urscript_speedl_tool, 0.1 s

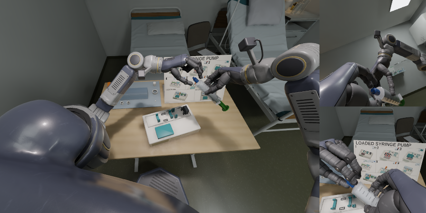R 190 327 324, -56 82 -7, 13 18 98, 25, tips 14 25 124, 20 65 125, 4 65 125, -12 63 122, -28 62 109. L 136 291 342, 77 57 -29, -61 79 -7, 30, tips 15 -24 124, 24 -69 126, 6 -69 125, -10 -40 66, -21 -39 59. Base. Head 26 54. Camera 1495, 0 81 58, 100 0 0

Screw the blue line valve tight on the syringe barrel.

speedl(in_tool([0.000, 0.000, 0.000, 0.00, 0.00, 0.00]), a=5) # right
rq_move(228) # right
set_thumb([0.000, 0.000, 0.000]) # right
set_index([0.000, 0.000, 0.000]) # right
set_middle([0.000, 0.000, 0.000]) # right
set_ring([0.000, 0.000, 0.000]) # right
set_little([0.000, 0.000, 0.000]) # right
speedl(in_tool([0.000, 0.000, 0.000, 0.00, -0.01, -1.29]), a=5) # left
rq_move(174) # left
set_thumb([0.000, 0.000, 0.000]) # left
set_index([0.000, 0.000, 0.000]) # left
set_middle([0.000, 0.000, 0.000]) # left
set_ring([0.000, 0.000, 0.000]) # left
set_little([0.000, 0.000, 0.000]) # left
set_base([0.000, 0.000, 0.00])
set_head([0.00, 0.00])
